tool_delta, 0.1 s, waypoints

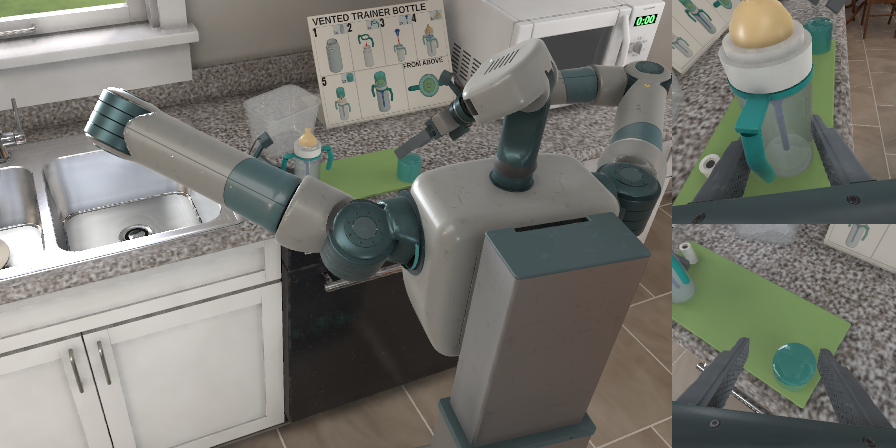R 213 905 1438, -55 76 35, 63 11 77, 80. L -33 961 1360, 67 50 55, 64 0 -77, 61. Base. Camera 1008, 2 62 78, 100 -3 0

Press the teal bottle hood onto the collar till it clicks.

R456521483502511480500 L500501500500500499490 B500500500
